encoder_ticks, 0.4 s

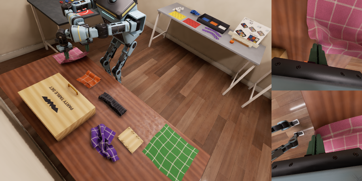R joints 111 12 -92 98 84 -81 1, 447 38 97, 1 12 -99, 100 -9 0, 2. L joints 116 -9 -103 30 95 -86 -55, 649 25 99, 2 11 -99, -100 8 -1, 2. Torso joints 402. Base. Camera 1146 1022 1005, -57 -30 -76, -64 75 19
3310,2181,1005,3159,2999,1125,2061,2,3365,1941,875,2387,3127,1072,1419,2,402,0,0,2048

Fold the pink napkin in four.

3317,2177,995,3155,3005,1134,2063,1,3364,1945,875,2391,3126,1072,1421,0,403,1,-1,2048
